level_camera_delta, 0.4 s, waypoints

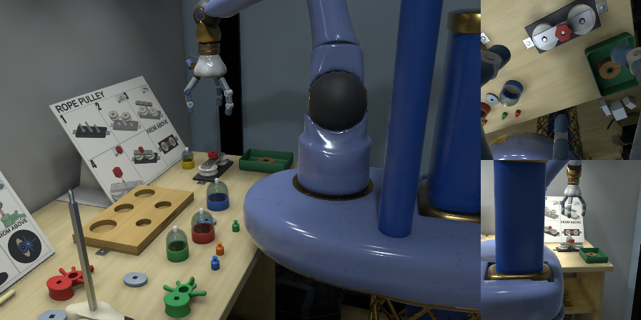R -88 287 1163, 0 100 0, 96 0 27, 110, tips 0 -63 147, 54 31 147, -54 32 147. Base. Camera 494, -1 36 93, 100 3 0

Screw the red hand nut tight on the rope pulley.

done
